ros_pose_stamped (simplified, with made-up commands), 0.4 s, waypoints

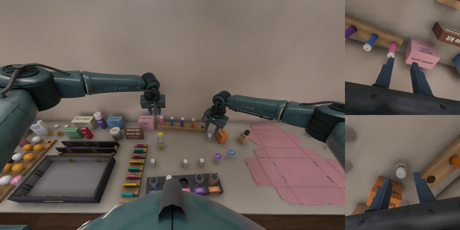R 536 -214 917, 1 1 -100, 66 75 1, 42. L 586 92 1007, 30 3 -95, -6 100 1, 33. Base. Head 0 41. Camera 113 0 1405, 75 0 -66, 0 -100 0
right_pose: {position: {x: 0.5358, y: -0.2141, z: 0.9174}, orientation: {x: 0.352, y: 0.936, z: 0.004, w: 0.004}}
right_gripper: {position: 0.0419}
left_pose: {position: {x: 0.5857, y: 0.0916, z: 1.0065}, orientation: {x: -0.031, y: 0.988, z: 0.010, w: 0.151}}
left_gripper: {position: 0.0327}
base: {forward: 0.0000, left: 0.0000, turn_left: 0.000}
head: {pan: -0.001, tilt: 0.722}

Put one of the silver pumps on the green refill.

right_pose: {position: {x: 0.5330, y: -0.2152, z: 0.8598}, orientation: {x: 0.352, y: 0.936, z: 0.004, w: 0.004}}
left_pose: {position: {x: 0.5855, y: 0.0912, z: 1.0060}, orientation: {x: -0.031, y: 0.988, z: 0.010, w: 0.151}}
